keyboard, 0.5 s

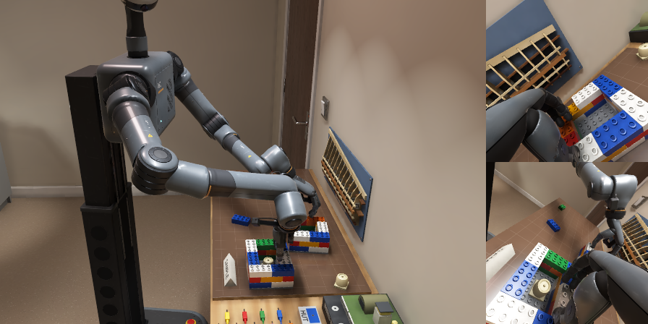R 119 718 1006, 0 100 -1, 7 1 100, 42, tips 17 17 124, 26 76 125, 6 76 125, -13 40 66. L 222 733 1251, 1 100 -4, -100 1 8, 41, tips 15 -18 123, 26 -76 125, 6 -76 125, -13 -40 67. Base. Camera 825, 1 40 92, 100 -2 0

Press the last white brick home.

L> a11 r36 w13 thumb 1 0 0
